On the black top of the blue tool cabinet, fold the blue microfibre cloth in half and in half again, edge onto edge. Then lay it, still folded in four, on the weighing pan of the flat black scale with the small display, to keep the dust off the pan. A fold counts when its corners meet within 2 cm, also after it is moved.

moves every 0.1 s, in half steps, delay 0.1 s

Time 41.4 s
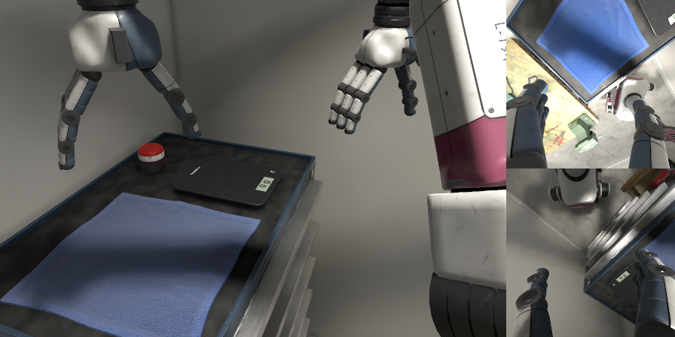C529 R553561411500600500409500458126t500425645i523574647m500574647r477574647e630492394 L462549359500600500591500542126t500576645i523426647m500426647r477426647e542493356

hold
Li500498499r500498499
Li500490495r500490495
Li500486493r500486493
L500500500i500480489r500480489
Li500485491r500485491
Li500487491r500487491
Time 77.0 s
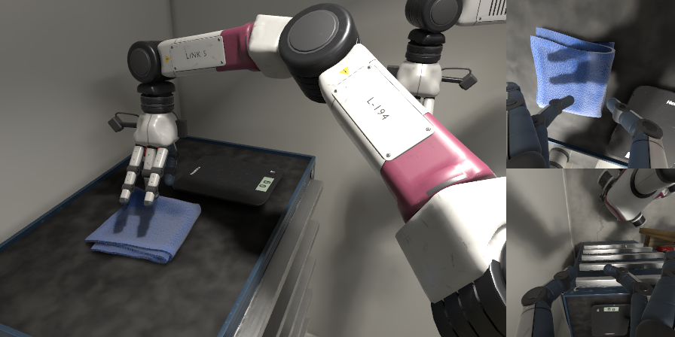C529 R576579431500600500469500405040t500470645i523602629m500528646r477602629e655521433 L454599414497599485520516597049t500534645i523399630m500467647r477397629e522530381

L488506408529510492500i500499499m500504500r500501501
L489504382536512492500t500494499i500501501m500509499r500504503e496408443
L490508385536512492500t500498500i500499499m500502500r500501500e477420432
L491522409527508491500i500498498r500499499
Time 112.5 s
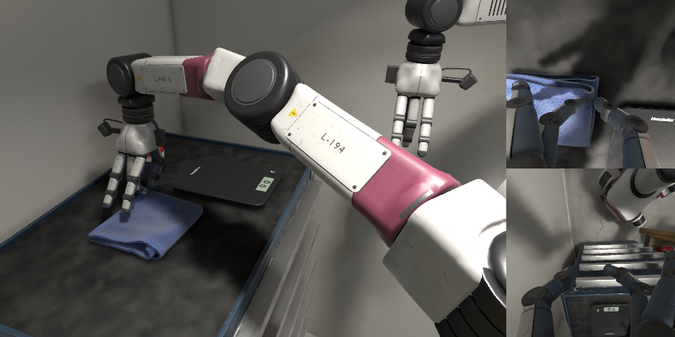C529 R576579431500600500469500405040t500470645i523602629m500528646r477602629e655521433 L443606425498600495538505592013t500517645i523405636m500485646r477403634e505543376

L502484504t500505501m500495501
L503476501t500508500i500493494m500492500
L503474501m500495500
L502484499i500496496r500499500
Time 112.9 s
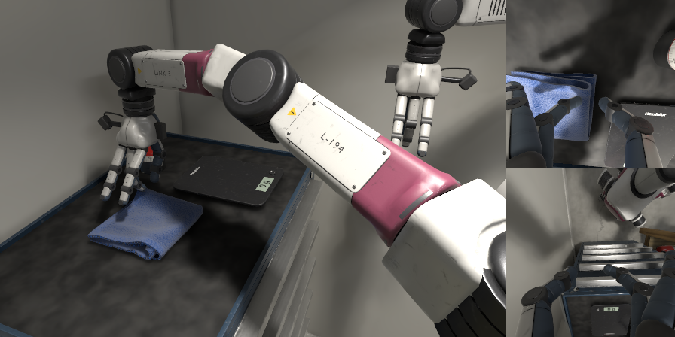C529 R576579431500600500469500405040t500470645i523602629m500528646r477602629e655521433 L444602426498600495538505592029t500524645i523399631m500477647r477398629e505542376

Lr500500501
Lr500500501
hold
hold
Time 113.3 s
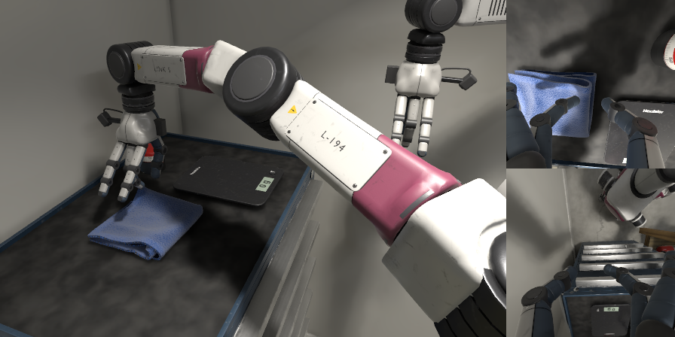C529 R576579431500600500469500405040t500470645i523602629m500528646r477602629e655521433 L444601425498600495538505592032t500526645i523397629m500476647r477398630e505542376

L528502478493496503500t500508500m500492500r500499499
L551506456485494506500t500509500m500491500e599442536
L554520457486494508500
L536544470490496506500t500504500
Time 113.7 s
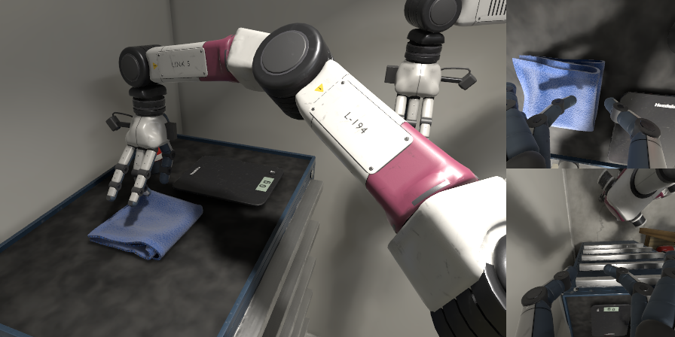C529 R576579431500600500469500405040t500470645i523602629m500528646r477602629e655521432 L452603419495599489535512593047t500533645i523397629m500468647r477399630e519534381

L515558483
L504550494496498500500
L502526499
L502508499500500500500
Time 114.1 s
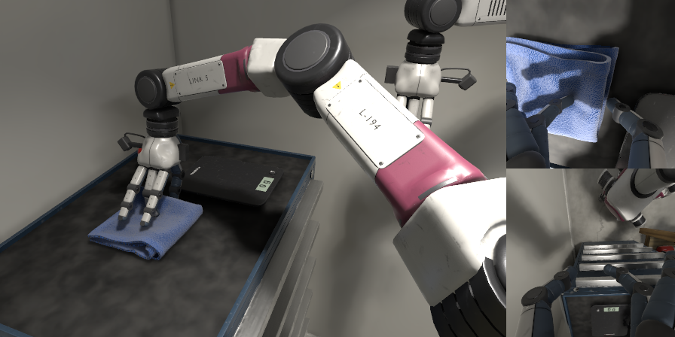C529 R576579431500600500469500405040t500470645i523602629m500528646r477602629e655521433 L453612417495599485533516593049t500534645i523397629m500467647r477399630e522536383

Lt500495500m500505500
hold
Lm500505500
Lt500495500m500505500
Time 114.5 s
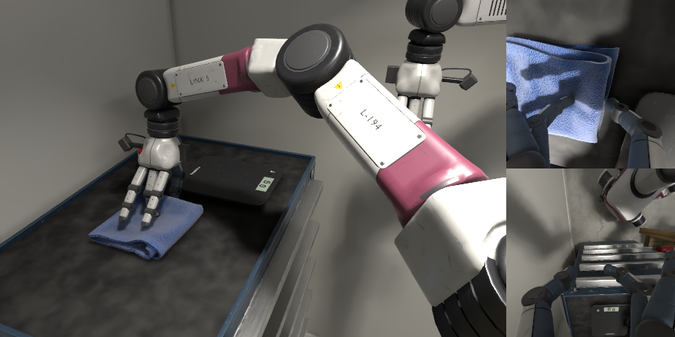C529 R576579431500600500469500405040t500470645i523602629m500528646r477602629e655521433 L454612417494599486534515593045t500531645i523397629m500468647r477399630e522536383

Lt500495500m500505500
Lm500505500
Lt500495500m500505500
Lt500495500m500506500
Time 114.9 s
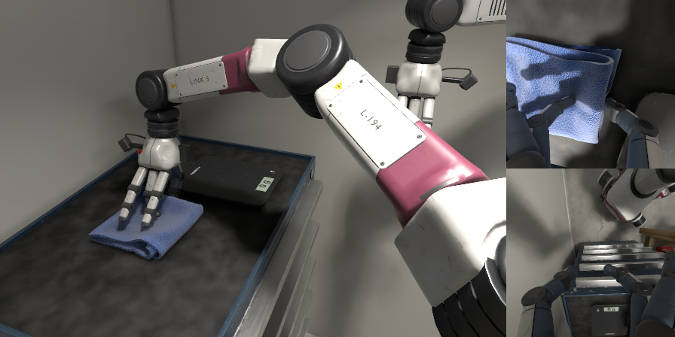C529 R576579431500600500469500405040t500470645i523602629m500528646r477602629e655521433 L454612417494599485534516593040t500527645i523397629m500470647r477399630e522536383

hold
Lt500495500
Lt500495500m500501499
hold
